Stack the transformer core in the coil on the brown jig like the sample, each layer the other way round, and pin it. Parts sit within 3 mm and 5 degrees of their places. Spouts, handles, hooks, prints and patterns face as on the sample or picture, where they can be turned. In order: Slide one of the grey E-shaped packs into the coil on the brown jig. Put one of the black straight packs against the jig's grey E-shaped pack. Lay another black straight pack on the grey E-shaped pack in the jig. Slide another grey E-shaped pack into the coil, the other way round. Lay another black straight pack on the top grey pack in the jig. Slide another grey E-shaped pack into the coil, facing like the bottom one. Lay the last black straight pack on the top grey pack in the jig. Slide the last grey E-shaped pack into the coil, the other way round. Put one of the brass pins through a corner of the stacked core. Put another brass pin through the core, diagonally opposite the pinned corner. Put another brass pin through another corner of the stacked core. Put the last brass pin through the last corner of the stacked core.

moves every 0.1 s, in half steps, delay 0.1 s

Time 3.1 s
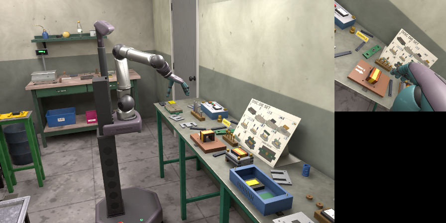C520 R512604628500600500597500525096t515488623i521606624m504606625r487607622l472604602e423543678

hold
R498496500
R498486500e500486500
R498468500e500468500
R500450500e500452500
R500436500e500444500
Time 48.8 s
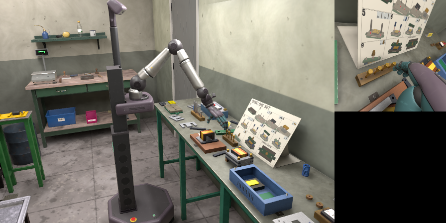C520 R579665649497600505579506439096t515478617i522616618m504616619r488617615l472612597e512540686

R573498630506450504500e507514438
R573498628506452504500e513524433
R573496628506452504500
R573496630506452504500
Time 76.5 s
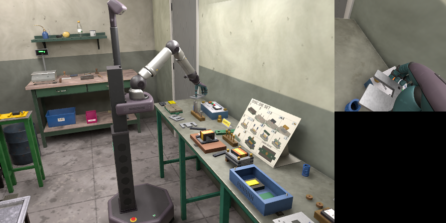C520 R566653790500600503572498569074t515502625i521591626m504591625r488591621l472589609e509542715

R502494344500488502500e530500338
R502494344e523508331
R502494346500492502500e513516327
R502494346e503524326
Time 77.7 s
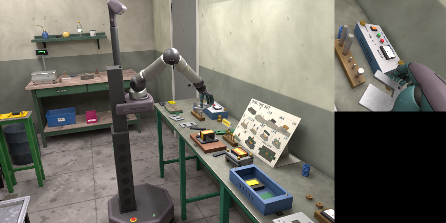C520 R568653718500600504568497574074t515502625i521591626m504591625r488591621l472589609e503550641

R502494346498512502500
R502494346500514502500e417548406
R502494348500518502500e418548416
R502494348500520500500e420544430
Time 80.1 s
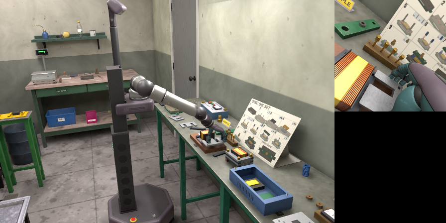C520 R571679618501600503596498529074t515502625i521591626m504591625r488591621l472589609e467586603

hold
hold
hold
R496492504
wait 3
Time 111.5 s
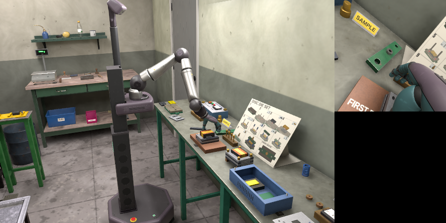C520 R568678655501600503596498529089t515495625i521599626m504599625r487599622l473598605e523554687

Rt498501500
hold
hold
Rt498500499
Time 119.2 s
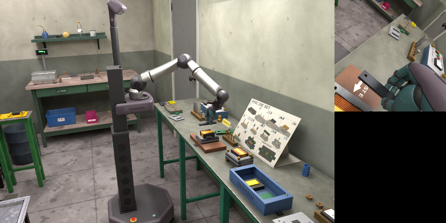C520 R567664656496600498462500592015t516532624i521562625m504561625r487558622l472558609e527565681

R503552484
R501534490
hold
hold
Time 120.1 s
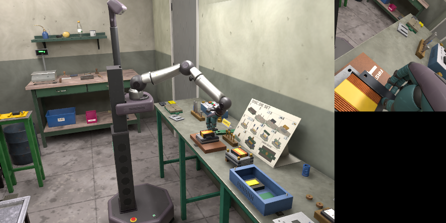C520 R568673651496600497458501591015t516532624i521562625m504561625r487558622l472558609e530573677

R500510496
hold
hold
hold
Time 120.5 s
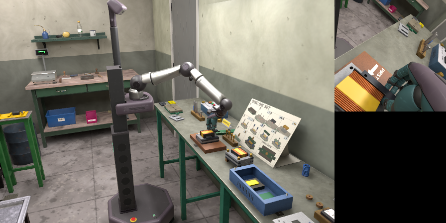C520 R568675651495600498457499590015t516532624i521562625m504561625r487558622l472558609e531576676

Rt499515496i499491498m500497499
Rt500505499i500497499m500499500r500499500
R498498500t500499500i500501500m500501500r500501500l500501500
R500498500t500497500i500503500m500503500r500504500l500504500
R512498501500504498500t500496500i500505500m500505500r500504500l500506500
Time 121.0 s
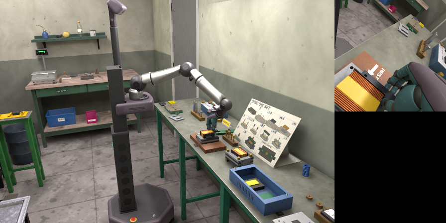C520 R568675651495600498457499590017t516530625i521563626m504561625r487558622l472558609e531576676

R526498507500508496500t499493500i500507500m500508500r500513499l500509500
R543498510500510496500t500495500i500505500r500509499l500509500
R553498515t500497500r500507499l500508500
R557498519r500502500
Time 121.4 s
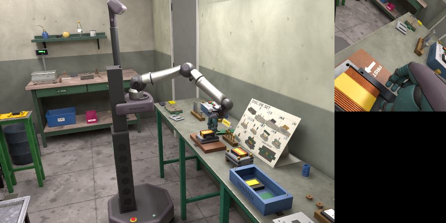C520 R572675651496600498460500591031t515524625i521570626m504569625r487569622l472568609e531577675

R553498525
R540498530
R522500537
R506500540
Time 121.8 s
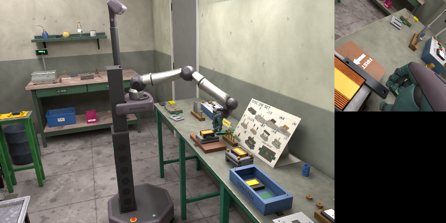C520 R580675654496600498461500592032t515523625i521570626m504570625r487571622l472572609e532582674

R492502536
R483500523
R476500509
R470498498
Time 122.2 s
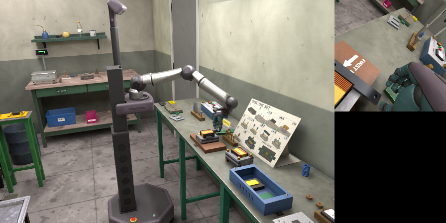C520 R581675660497600498461500592032t515523625i521571626m504570625r487571622l472572609e532581678

R466500492
R461498490
R461498490t500501500
R465498490
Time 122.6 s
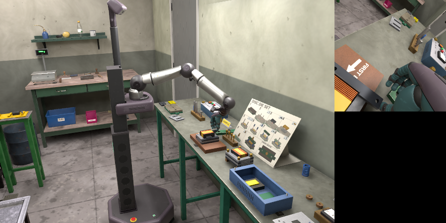C520 R576675659497600499461500592032t515523625i521571626m504570625r487571622l472572609e532578679

R472498491
R478498493
R484500495e498492494
hold
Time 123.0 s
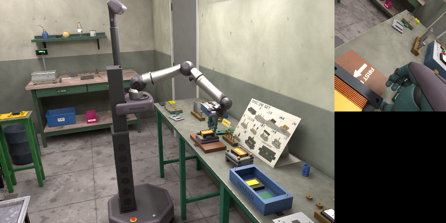C520 R571675658497600499461500592032t515524625i521571626m504570625r487571622l472572609e531575680

hold
R496498500
hold
hold
R502472502t500495500i500505500m500506500r500505500l500505500
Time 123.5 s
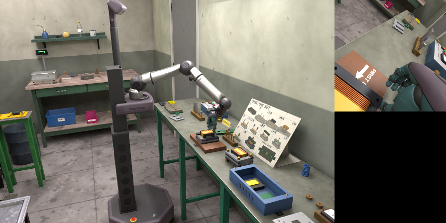C520 R571675657497600498461500592031t515524625i521571626m504570625r487571622l472572609e531574679

R504446506500502500500t500483500i500517500m500516500r500513500l500517500
R499434518498514498500t500475500i500524500m500521501r500522500l499523497
R486440531496526498500m500519500r500519500l500517496
R474458543494538498500i500509499r500512500l501507497
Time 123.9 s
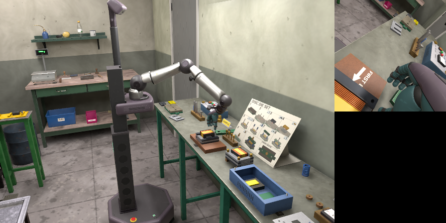C520 R571670658497600498463500593063t515508625i521587626m504585626r487585622l471590609e529570681

R467476552492544498500
R465488556490548499500
R463496558490550499500
R463498558490552499500
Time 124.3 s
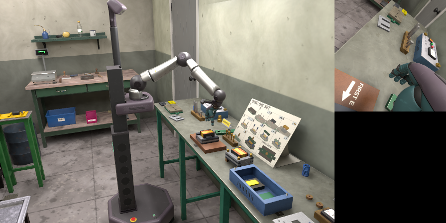C520 R567665665497600495483504598083t515498625i521596625m504596625r487596622l472597606e525559688

R463498558490552501500
R463498558490552501500
R463498558492552500500
R463498558492552500500
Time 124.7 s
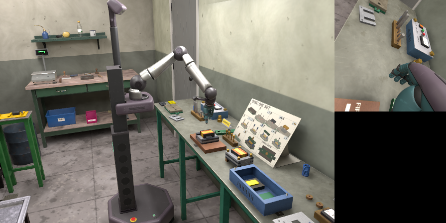C520 R562665674495599490511510599083t515498625i521596625m504596625r487596622l472597606e520551697

R463498556492550502500
R465498556494550502500
R465500556494552502500
R465500556496552502500
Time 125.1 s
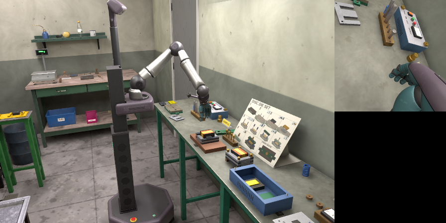C520 R557665683491599488537514592083t515498625i521596625m504596625r487596622l472597606e514544704

R463500556496552502500
R463498556496552502500
R463498556496552502500
R463498556498552502500
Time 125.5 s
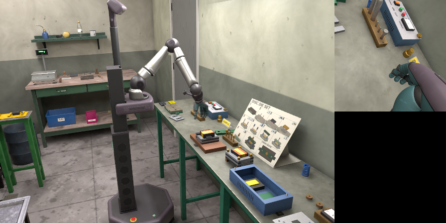C520 R551665692487599489561517577083t515498625i521596625m504596625r487596622l472597606e507539711

R463498556498552502500
R463500554500552500500
R463500554500550500500
R463500554500550500500
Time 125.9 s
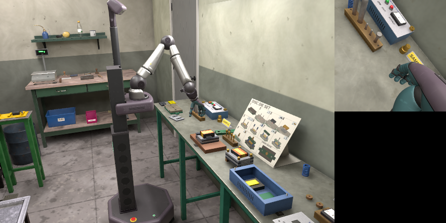C520 R546665701483598492580518557083t515498625i521596625m504596625r487596622l472597606e499534716

R463498554500552500500
R461498554500552500500
R461498554500552498500
R461500554500552498500
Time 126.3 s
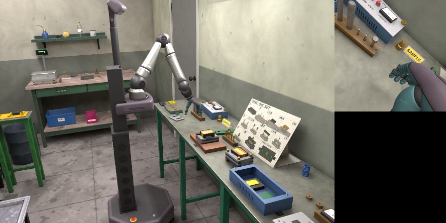C520 R541665710482598497593518533083t515498625i521596625m504596625r487596622l472597606e492531721

R463500554500552496500
R461500554500552496500
R461500554500552494500
R461498554500550494500
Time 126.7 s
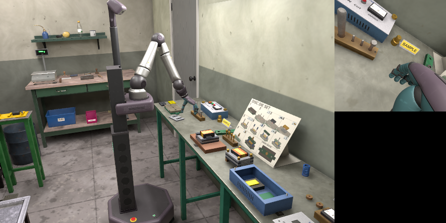C520 R535665719483599501598517506083t515498625i521596625m504596625r487596622l472597606e482530731

R461498554500550494500
R463498554500552494500
R461500554500552492500
R461498556498552492500
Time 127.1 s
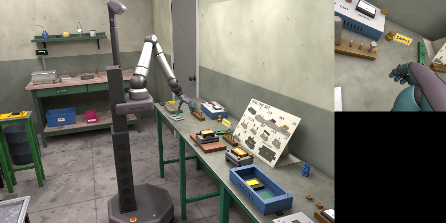C520 R529665728487599505597514479083t515498625i521596625m504596625r487596622l472597606e469533742

R461500556498550492500
R461498556496550492500
R463500554495550490500e420532536
R461498556493550490500e428532532
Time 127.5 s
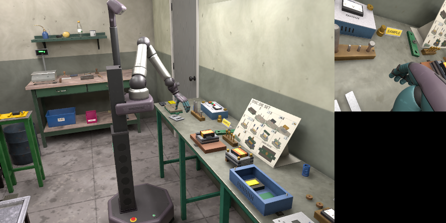C520 R524665737493600507588509453083t515498625i521596625m504596625r487596622l472597606e454537750

R463498556493550490500e437534527
R463498556494550492500e445536527
R463504554494550492500e457540528
R466530550494544494500e474556539
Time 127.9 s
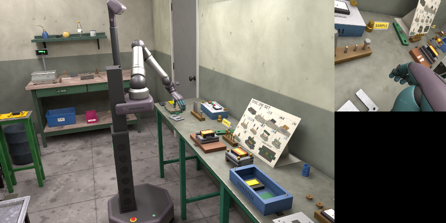C520 R519665746500600504572503431083t515498625i521596625m504596625r487596622l472597606e443542755

R472558541494538496500
R481582527496524498500
R489588513
R494578502500506500500
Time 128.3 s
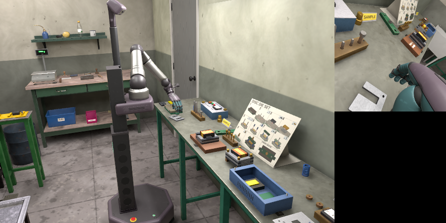C520 R515671753503600500556498417083t515498625i521596625m504596625r487596622l472597606e440552762

R498562498
R500538498
R500520498
hold
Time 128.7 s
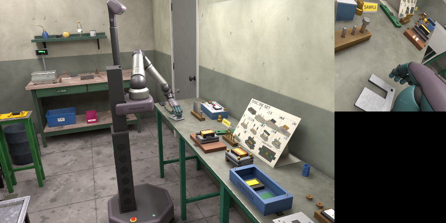C520 R514682753503600500553498415083t515498625i521596625m504596625r487596622l472597606e442561767

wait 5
R500498496
hold
hold
R500514496
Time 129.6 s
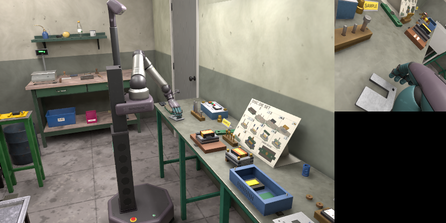C520 R514683753503600500554498416083t515498625i521596625m504596625r487596622l472597606e443561767

R500528496
R498536496
R498536496
R498524498
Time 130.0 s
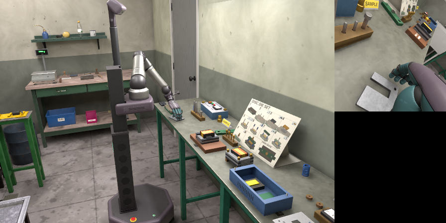C520 R514686753503600500554498416083t515498625i521596625m504596625r487596622l472597606e443564768

hold
R500504498
hold
hold
Rt500504500i500494500m500495500r500496500
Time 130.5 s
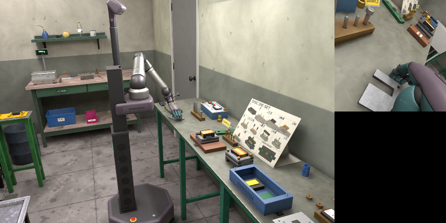C520 R514689753503600500554498416083t515498625i521596625m504596625r487596622l472597606e444567769

hold
Rt500504500i500495500r500496500
Rt500501500i500501500m500495500r500496500
Ri500501500r500496500
Rm500495500r500501500l500503499
Rt501513501i500493500m500498500r500499500
Rt501526500i499486500m500495500r500498500l500501500
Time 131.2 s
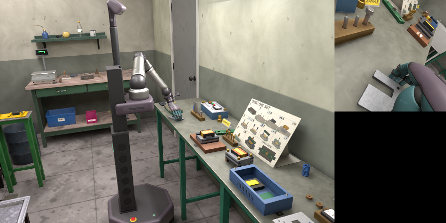C520 R514689753503600500554498416078t515498624i521592625m504591625r487591622l472598606e444567769

Rt502536498i499482500m501491500r501496500l500498501
hold
Rt502535497i500482500m500490499r500496500
Rt501534497
Ri500481499l500499501
hold
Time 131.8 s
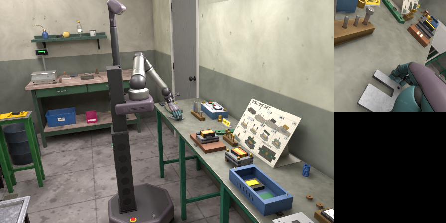C520 R514689753503600500554499416074t515501625i521590625m504591625r487591622l472597606e444566769

Rl500498501
Rl500498501
hold
R500494498
R500480498r501496500l500498501
R500458498
R500428498
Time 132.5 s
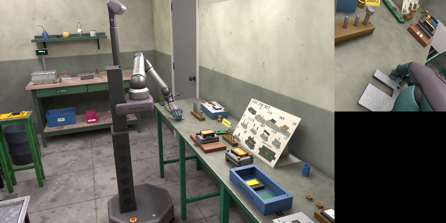C520 R514689753503600500554499416074t515501625i521590625m504591625r487591622l472593608e444566769

R502400492500498500500l500498501
R505370482500496500500
R516372455500488500500
R532396420502480500500
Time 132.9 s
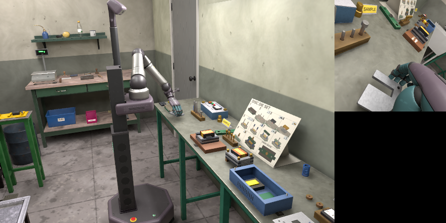C520 R514677752503600499554498416074t515501625i521590625m504591625r488591622l472591609e441556764

R544434386502470500500
R553464367502464500500
R557482357500462500500
R557492355500462500500
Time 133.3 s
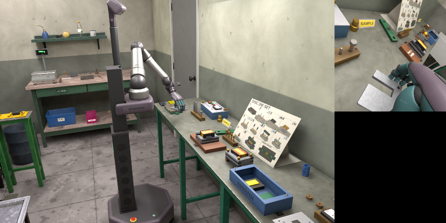C520 R521664738503600500565498424074t515501625i521590625m504591625r488591622l472590609e443545757

R559494353500462500500
R557496353500460500500
R559494353500460500500
R557494353500460500500e643520475
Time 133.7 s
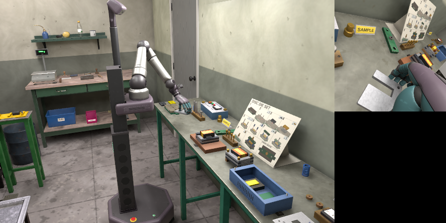C520 R530664716503600501579498439074t515501625i521590625m504591625r488591622l472590609e456543755

R557494353502460498500e656528464
R557496355502460500500
R555496355502462500500
R557494353502462500500t500534497m501490500r499495500l500499500e663532404
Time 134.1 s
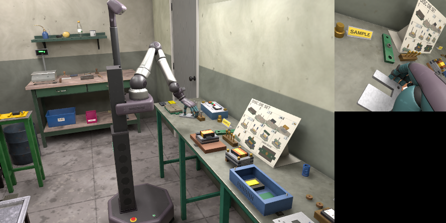C520 R539664694503600501591498458074t515501625i521590625m504591625r488591622l472590609e480547751

R557494353502462500500e655536388
R557494353502460500500l500499500
R557494353500460500500t499534497m501490499l500498501
R556494351500460500500e611538358
